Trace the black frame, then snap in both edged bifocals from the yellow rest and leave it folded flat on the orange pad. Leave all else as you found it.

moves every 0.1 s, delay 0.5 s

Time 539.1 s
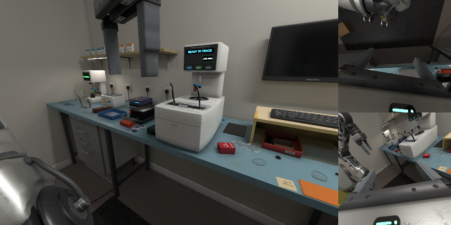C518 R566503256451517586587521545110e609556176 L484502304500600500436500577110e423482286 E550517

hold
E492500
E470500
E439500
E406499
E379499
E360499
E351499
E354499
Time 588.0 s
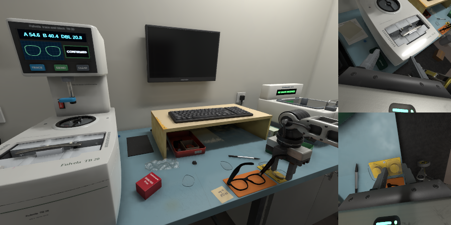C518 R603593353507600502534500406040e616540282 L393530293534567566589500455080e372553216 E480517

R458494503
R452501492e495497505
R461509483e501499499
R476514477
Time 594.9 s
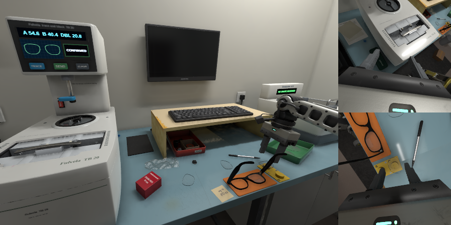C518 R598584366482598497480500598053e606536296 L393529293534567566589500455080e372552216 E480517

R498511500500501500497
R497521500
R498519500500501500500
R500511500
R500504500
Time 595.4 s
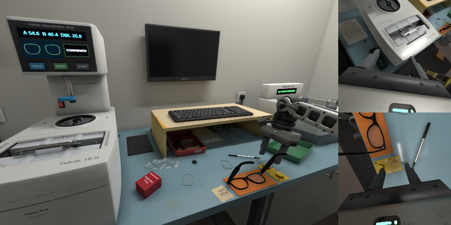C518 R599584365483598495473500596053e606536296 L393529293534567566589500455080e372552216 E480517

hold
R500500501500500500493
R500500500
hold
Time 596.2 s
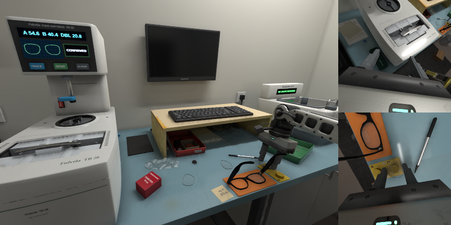C518 R598592365483598495474500597043e606538296 L393529293534567566589500455080e372552216 E480517

hold
hold
R500489501500500500495
R499478503
R493470506
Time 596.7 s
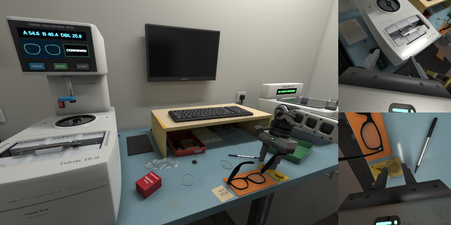C518 R598592365483598495474500597040e606538296 L393529293534567566589500455080e372552216 E480517

R484470506
R468480498500499500500
R454493488
R447500483
R445501482e502498498
R447501482e500498500
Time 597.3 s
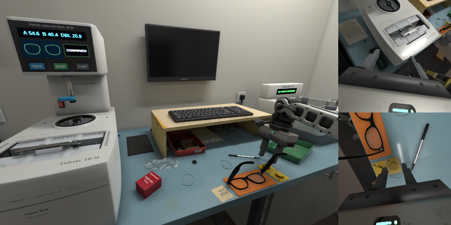C518 R597584367483598496474500597040e605536297 L393529293534567566589500455080e372552216 E480517

R453503480e499498501
R468511476
R485518473
R499522472
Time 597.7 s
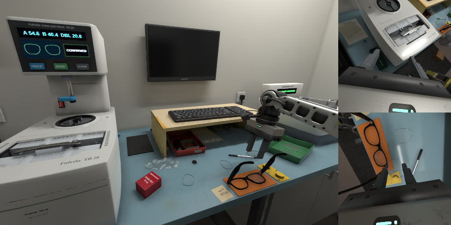C518 R579579363484599496473500596040e605535297 L393529293534567566589500455080e372552216 E480517

R505523475
R505519485
R503513494
R501507499
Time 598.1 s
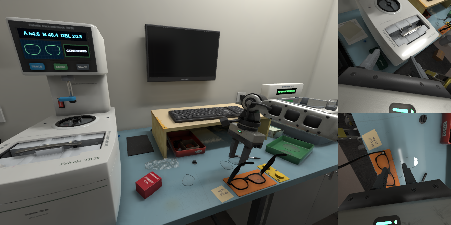C518 R560581355484599496473500596040e606535296 L393529293534567566589500455080e373552216 E480517

R500502500
hold
hold
R500503500
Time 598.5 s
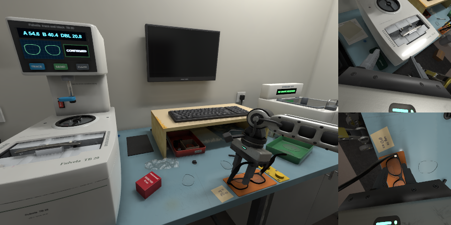C518 R560590345483598496473500596040e612539289 L393529293534567566589500455080e372552216 E480517

R500506500
hold
hold
hold
hold
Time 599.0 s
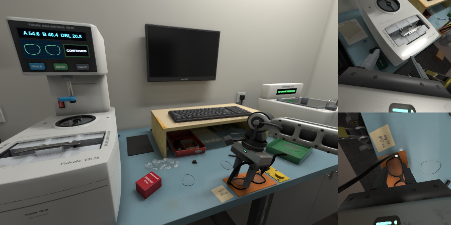C518 R561592344483598496473500596040e612539288 L393529293534567566589500455080e372552216 E480517

R501500499
hold
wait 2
R500500500500500500510
R500500500500500500507
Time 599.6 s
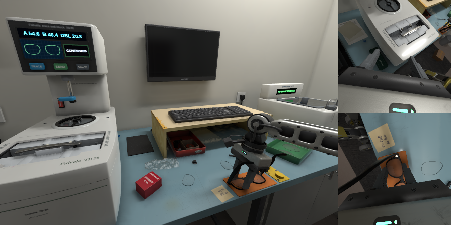C518 R561593344483598496473500596040e612539288 L393529293534567566589500455080e372552216 E480517

hold
hold
R500499500500500500495
R500496501
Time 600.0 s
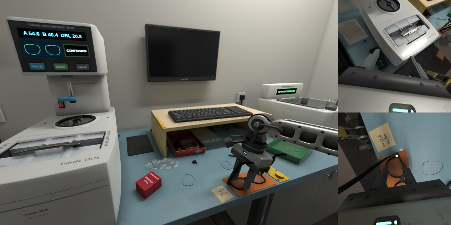C518 R561593344483598496473500596040e612539288 L393529293534567566589500455080e372552216 E480517

R499494501500500500479
R497496500
R496498499500500500479
R496499499
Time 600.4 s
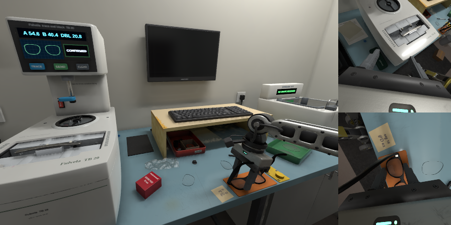C518 R561593344483598496473500596042e612539288 L393529293534567566589500455080e372552216 E480517

R497500499
R498503500
R500505500
R500506500
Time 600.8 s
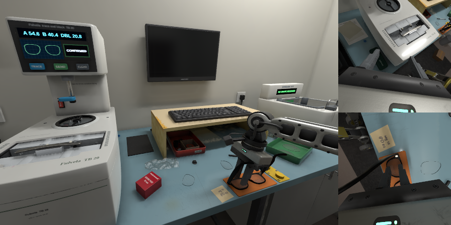C518 R560591344483598495473500596006e612539289 L393529293534567566589500455080e372552216 E480517

R500505500
hold
hold
R500505500
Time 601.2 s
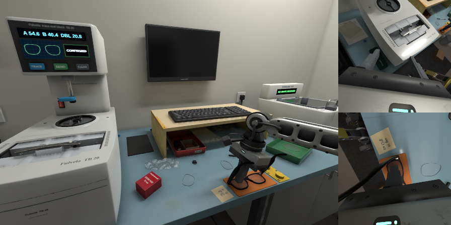C518 R559592344483598496473500596000e612539289 L393529293534567566589500455080e372552216 E480517

R500508500
R500512500
R500514500
R500514500
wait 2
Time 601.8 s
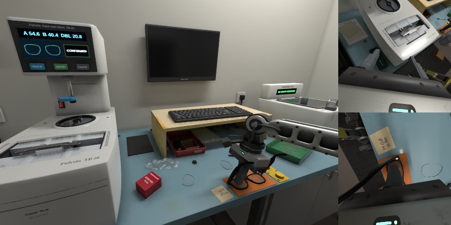C518 R559593344483599496473500596000e612539289 L393529293534567566589500455080e372553216 E480517

R501499501
R501484503
R500470510500502501500
R498465514500507502500
R494471514500519503500
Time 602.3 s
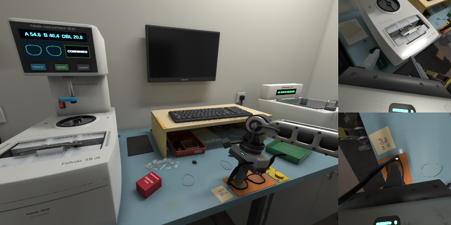C518 R559594345483599496473499596000e612540290 L393530293534567566589500455080e373553217 E480517

R490477511501531504500
R487480508501536505500e501494498
R486481507501537506500e501493498
R486483504502537506500
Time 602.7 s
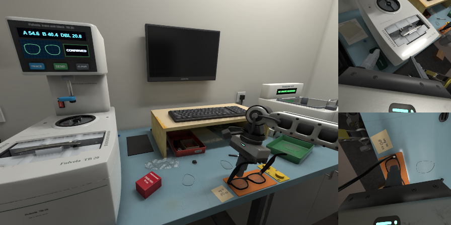C518 R559585347483598496476500597000e611538290 L393529293534567566589500455080e372552216 E480517

R486486499503537506500
R484488495504536507500
R483490491506536507500
R485494488507535507500
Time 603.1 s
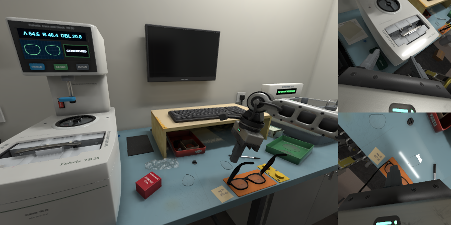C518 R555575351477597506520499598000e610536291 L393530293534567566589500455080e372553216 E480517

R489497485507533507500
R496500483505524505500
R501504481504515503500
R505507479504510502500
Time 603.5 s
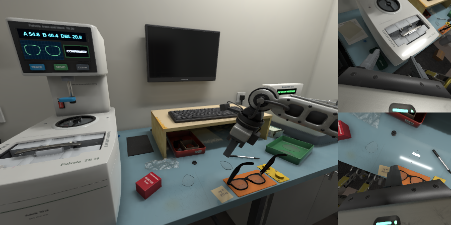C518 R548569350476594525568498573000e611536289 L393530293534567566589500455080e372553216 E480517

R507508480504508502500
R505505487502505501500
hold
hold
